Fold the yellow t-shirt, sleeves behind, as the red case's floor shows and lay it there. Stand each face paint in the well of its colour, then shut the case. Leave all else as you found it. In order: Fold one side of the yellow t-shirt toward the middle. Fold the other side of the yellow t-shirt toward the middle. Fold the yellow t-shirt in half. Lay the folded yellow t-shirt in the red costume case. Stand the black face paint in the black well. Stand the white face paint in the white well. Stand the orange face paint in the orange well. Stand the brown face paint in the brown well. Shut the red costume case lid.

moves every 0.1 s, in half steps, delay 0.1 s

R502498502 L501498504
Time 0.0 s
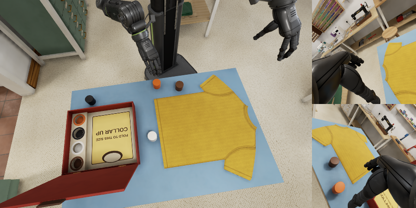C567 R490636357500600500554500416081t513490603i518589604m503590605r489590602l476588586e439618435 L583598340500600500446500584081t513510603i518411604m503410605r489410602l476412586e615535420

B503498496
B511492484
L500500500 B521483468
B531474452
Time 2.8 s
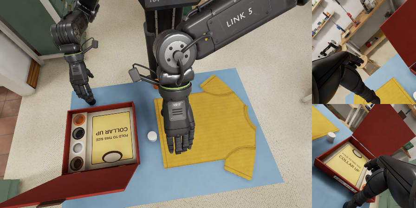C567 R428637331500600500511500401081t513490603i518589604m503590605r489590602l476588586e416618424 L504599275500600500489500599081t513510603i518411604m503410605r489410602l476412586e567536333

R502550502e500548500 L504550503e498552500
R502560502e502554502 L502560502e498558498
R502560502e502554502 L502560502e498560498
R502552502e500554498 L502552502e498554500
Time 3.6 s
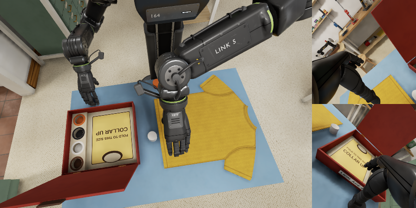C567 R428651332500600500511500401081t513490603i518589604m503590605r489590602l476588586e416633424 L504613275500600500489500599081t513510603i518411604m503410605r489410602l476412586e567550333

hold
hold
R509498488t500502501i500498501m500498500r500498500l500499501e479494481 L516502499t500498501i500502501m500502500r500502500l500501501
R516496473t500507501i500493501m500492500r500492500l500495503e461486463 L531504496t500493501i500507501m500508500r500508500l500505503
R523494458t500511501i500488501m500488500r500488500l500491504e444480445 L546508493t500489501i500512501m500512500r500512500l500509504
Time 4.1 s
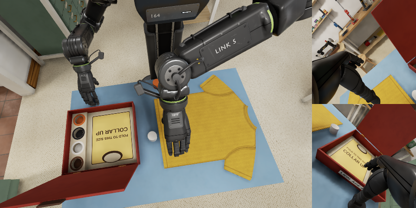C567 R428651331500600500511500401081t513490603i518589604m503589605r489589602l476588586e415632424 L504613275500600500489500599081t513510603i518411604m503411605r489410602l476412586e568551333

R527492450t500512500i500488500m500488500r500488500l501491504e442478435 L553510491t500488500i500512500m500512500r500512500l501509504
R530492445500498500500t500512500i500489500m500488500r500488500l501492503e444476425 L557512489t500488500i500511500m500512500r500512500l501508503
R534492444t500512500i500489500m500488500r500488500l500491502e448474418 L561514490t500489500i500510500m500511500r500511500l500509502
R537492440t500505500i500497500m500498500r500494500e447468411 L564516489500498500500t500490500i500505500m500504500r500507500l500508501
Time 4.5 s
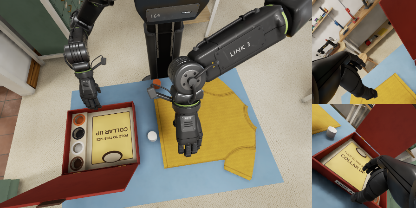C567 R432650323500600500511500401059t513503604i518574605m503575605r490575602l477578590e406629413 L512615273500600500489500599059t513497604i518426605m503425605r490425602l477422590e574551334

R543494440t501516499i500492500m500497500r500495500l500493500e450460404 L568520488t500497500i500501500m500501500r500501500l500503500
R548494438498498500500t500504500i500497500m500496500e456456399 L570522486t500496500i500502500m500502500r500501500l500502500
R551496439t500510499i500494499m500495499e466458397 L572524486t501486498i500508499m500506499
R555496440t499496500i500500499m500498500e482468398 L575528485t500498500i500501500m500501500
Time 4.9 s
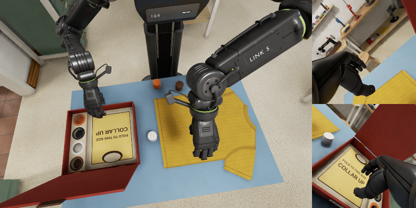C567 R439650312500600500512501401038t513516604i518566606m503569605r490567602l477568591e397623397 L523618271500600500488500599046t513489604i518431605m503430605r490430602l477429591e582553335

R561498443i500501500m500499500e500482400 L577530485t500503500i500499500m500501500
R568498447e518496404 L577534485
R578500451e532508406 L577538485500498500500
R587502453e544514407 L573540482
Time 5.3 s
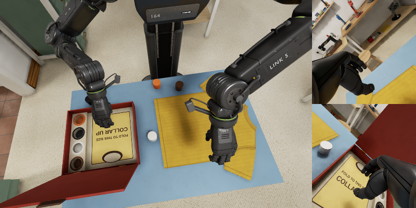C567 R449650301500600500513500401040t512513604i518566605m503566605r490567602l477568591e395619380 L536624268500600500488500599042t513487604i518433605m503433605r490432602l477430592e590556337

R595502456e552514407 L573542482m500499500
R598504459e556508407 L571544482
R602504460e558498406 L569546484
R600506461e561496411 L567548483
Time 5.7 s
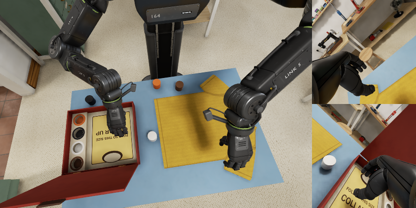C567 R464650293500600500513500401041t512513604i518566605m503566605r490567602l477568591e403621364 L548631264500600500487500599044t513488604i518432605m503432605r490432602l477430592e596560339

R600506461e566496416 L562548484
R594508460e571498425 L559552484
R591510457e575498432 L556554485
R585512456e572490437 L554558485
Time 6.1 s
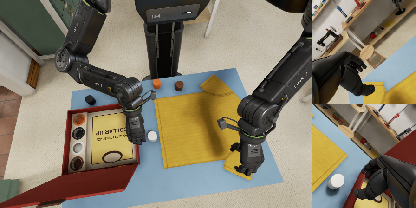C567 R481652286500600500513500401041t512513604i518566605m503566605r490567602l477568591e414620349 L559640261500600500487500599044t513488604i518432605m503432605r490432602l477430592e599566340

R581514455e568480437 L552560486
R577520453e567476442 L546560485
R573528452e573488452 L544560487
R567534453 L539560488
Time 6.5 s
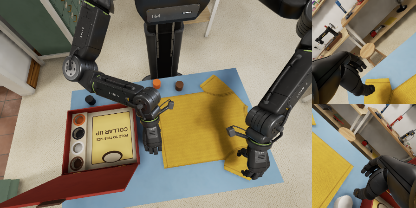C567 R495655278500600500513500401041t512513604i518566605m503566605r490567602l477568591e426618338 L569650258500600501487499599044t513488604i518432605m503432605r490432602l477430592e600573340

R558538457 L537560489
R545540462 L533556490
R533542468 L529554490
R520544473 L524550491
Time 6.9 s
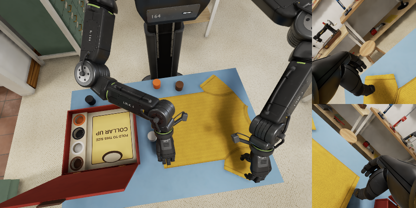C567 R506661269500600500513500401041t512513604i518566605m503566605r490567602l477568591e438618333 L575661255500600501487499599044t513488604i518432605m503432605r490432602l477430592e599580339

R512546480 L522548492
R505548485 L520544494
R504546489 L517540495
R501532494500500500500 L511526498
